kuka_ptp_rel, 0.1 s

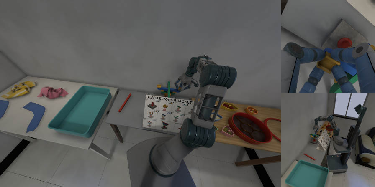R joints 74 -43 27 87 -11 62 -77, 498 -355 962, 8 6 -99, 56 83 9, 25, tips 0 -21 156, 21 0 156, 0 23 156, -23 0 156. Torso joints 581. Base. Head -15 48. Camera 16 142 1552, 65 -17 -74, -26 -97 0

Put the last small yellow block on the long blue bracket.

PTP_REL {A1 0.01, A2 -0.04, A3 0.13, A4 0.00, A5 0.01, A6 -0.10, A7 -0.46}
GRIP(10.5)
